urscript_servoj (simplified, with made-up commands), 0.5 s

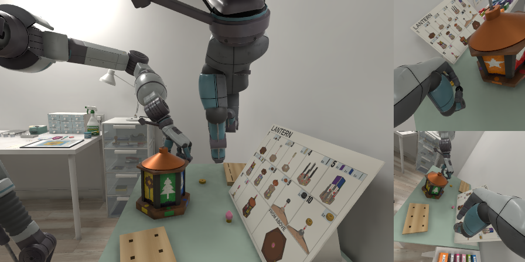R joints 111 64 -102 83 127 -64 -66, 718 -401 285, 0 0 -100, 26 97 0, 3, tips 22 41 153, 24 75 155, 9 54 93. L joints 105 44 -121 112 35 -39 70, 646 93 73, 0 0 -100, -87 50 0, 6, tips 24 -38 133, 27 -73 135, 9 -56 79. Torso joints 521. Base. Camera 657 -726 371, 7 98 -18, 100 -7 2
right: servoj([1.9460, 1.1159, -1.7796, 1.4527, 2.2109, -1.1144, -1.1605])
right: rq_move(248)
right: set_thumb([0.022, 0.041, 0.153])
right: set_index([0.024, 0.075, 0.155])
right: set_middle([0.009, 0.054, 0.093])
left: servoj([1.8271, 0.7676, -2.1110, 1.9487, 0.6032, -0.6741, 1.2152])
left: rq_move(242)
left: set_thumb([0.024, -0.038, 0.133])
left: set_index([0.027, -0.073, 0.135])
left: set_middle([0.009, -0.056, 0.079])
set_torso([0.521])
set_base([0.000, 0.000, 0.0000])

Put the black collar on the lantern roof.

right: servoj([1.9449, 1.1158, -1.7799, 1.4519, 2.2108, -1.1138, -1.1617])
right: rq_move(247)
right: set_thumb([0.021, 0.040, 0.153])
right: set_index([0.024, 0.076, 0.155])
left: servoj([1.9863, 0.6872, -2.0594, 2.0709, 0.7856, -0.8301, 1.2406])
left: rq_move(255)
left: set_thumb([0.024, -0.042, 0.131])
left: set_index([0.028, -0.070, 0.134])
left: set_middle([0.009, -0.055, 0.079])
set_base([0.000, 0.000, -0.0002])
